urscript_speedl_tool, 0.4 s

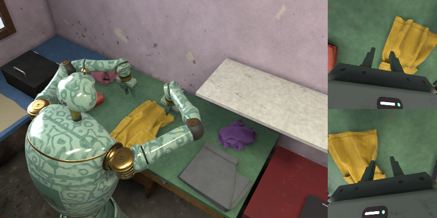R 36 1181 1090, -1 99 11, 83 7 -56, 42. L -197 1173 1252, 11 99 3, 82 -7 -57, 41. Base. Camera 1296, 0 72 69, 100 0 0

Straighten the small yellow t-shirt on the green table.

speedl(in_tool([-0.007, 0.005, 0.064, 0.01, 0.02, 0.00]), a=5) # right
rq_move(157) # right
speedl(in_tool([-0.006, -0.004, 0.067, 0.00, 0.00, 0.00]), a=5) # left
rq_move(161) # left
set_base([0.000, 0.000, 0.000])
